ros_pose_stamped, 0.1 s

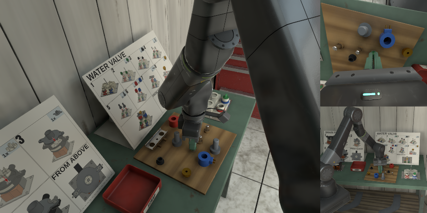R 553 -69 38, 0 0 -100, -74 68 0, 4. Camera 137 208 596, 73 -30 -62, -44 -90 -7
pose: {position: {x: 0.5534, y: -0.0695, z: 0.0382}, orientation: {x: -0.403, y: 0.915, z: -0.001, w: 0.001}}
gripper: {position: 0.0038}

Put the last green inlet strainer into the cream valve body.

pose: {position: {x: 0.5537, y: -0.0690, z: 0.0414}, orientation: {x: -0.403, y: 0.915, z: -0.001, w: 0.001}}
gripper: {position: 0.0000}
